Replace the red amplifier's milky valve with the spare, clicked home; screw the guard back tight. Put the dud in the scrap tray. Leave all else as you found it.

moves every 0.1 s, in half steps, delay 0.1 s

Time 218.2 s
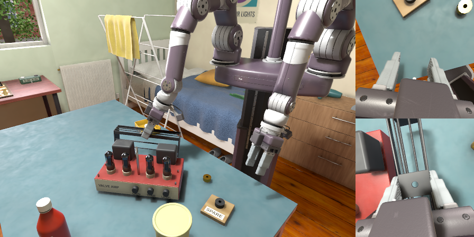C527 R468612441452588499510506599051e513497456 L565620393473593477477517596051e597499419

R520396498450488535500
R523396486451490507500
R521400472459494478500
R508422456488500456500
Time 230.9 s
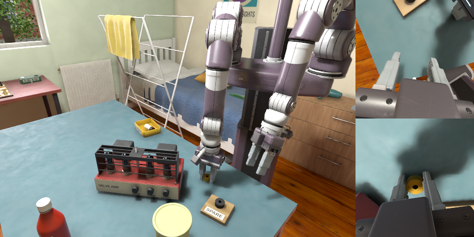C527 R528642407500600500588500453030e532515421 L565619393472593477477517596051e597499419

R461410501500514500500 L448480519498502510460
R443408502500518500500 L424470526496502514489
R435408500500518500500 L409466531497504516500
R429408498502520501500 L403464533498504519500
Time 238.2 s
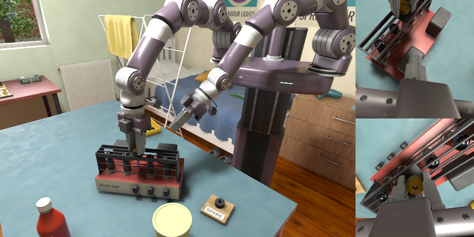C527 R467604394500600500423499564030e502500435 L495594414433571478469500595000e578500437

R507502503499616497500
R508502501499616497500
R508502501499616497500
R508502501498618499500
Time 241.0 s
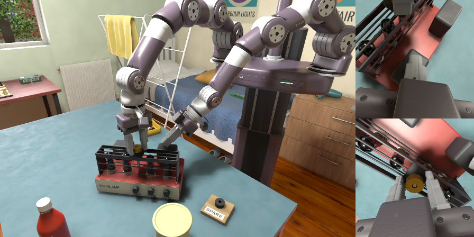C527 R468603395500600500571500570039e502500435 L488608412432570478469500595000e572515435

R502498501500386500500
R500500500500384500500 L506516501502500496500
R501498498500384500500
R502498501499384502500
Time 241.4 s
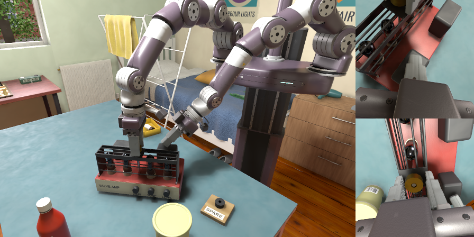C527 R468604395501600500496500600039e502501435 L488608411431569477469500595000e572516435

R502498501499384502500
R502498501502384501500
R502498501502386501500
R503498499500386500500
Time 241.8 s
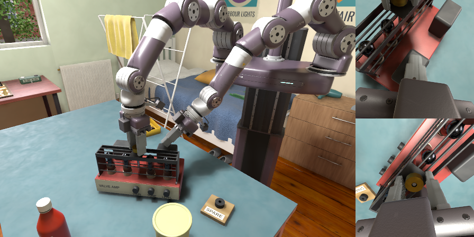C527 R468603395500600500423500564039e502501435 L488608411431569477469500595000e572516435

R502498501500386500500
R502498501501384503500
R502498501501384503500
R502498501500384500500
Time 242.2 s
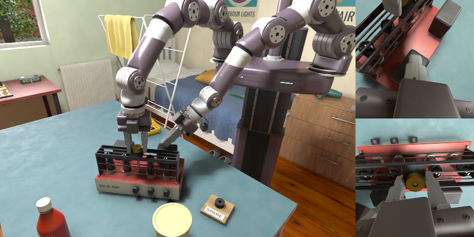C527 R468603395500600500401500487039e503501435 L488608411431569477469500595000e572516435

R502498501500386500500
R500498500500386500500
R503500499501384503500
R502500501501384503500
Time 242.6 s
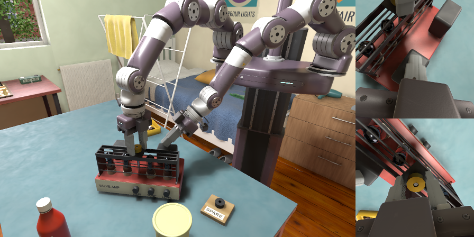C527 R467603395500600500442500418039e502501435 L488608411431569477469500595000e572516435

R502498501500384500500
R502498501500386500500
R502498501500384500500
R503498499499392502500
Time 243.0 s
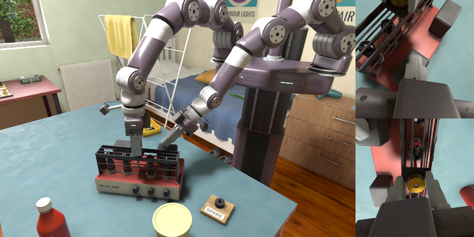C527 R468603395500600500522500402039e503501435 L488608411431569477469500595000e572516435

R501498498499432502500
R502498501500472500500
R502498501
hold
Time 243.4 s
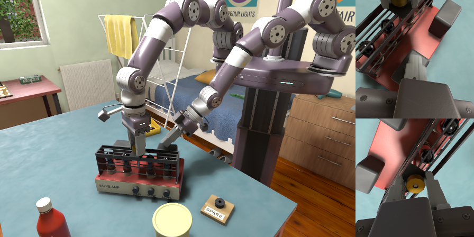C527 R468603395500600500560500420039e503501435 L488608411431569478469500595000e572516435

hold
hold
R502498501500502500485 L510518502
R502498501500508500500 L510520502
R502498501500546500500 L510522502
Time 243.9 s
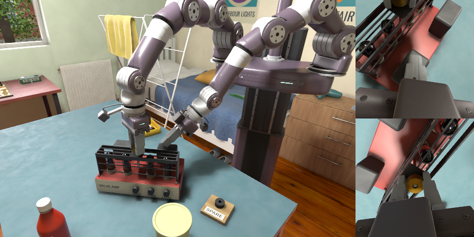C527 R468603395500600500559500419030e503501435 L488608411431569477469500595000e572516435

R502498501500588500500
R502498501500612500500
R501498503500616500500
R501498503500614500500
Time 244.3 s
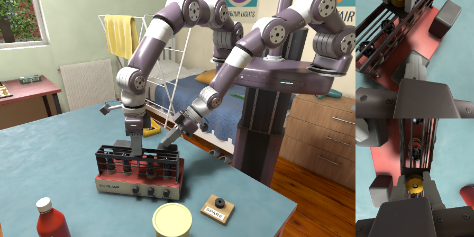C527 R468603394500600500501500400030e503501435 L488608411431569477469500595000e572516435

R501498503500616500500
R501498503498616499500
R501498503498616499500
R503498503498616499500
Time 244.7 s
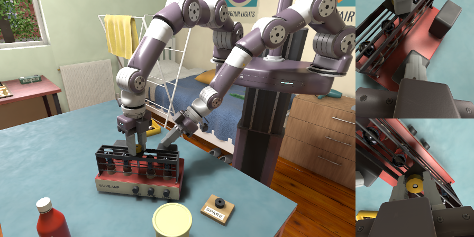C527 R468603394500600500427500432030e503501435 L488608411431569477469500595000e572516435

R503498503500616500500
R502498505501616498500
R503498503501614498500
R505498504501616498500
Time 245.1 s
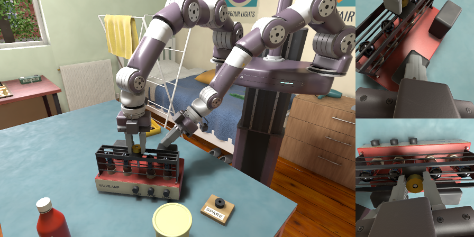C527 R467604394500600500400500509030e503501435 L488608411431569477469500595000e572516435

R505498504499616497500
R505498504499616497500
R505498504499616497500 L512522503
R506498502499616497500
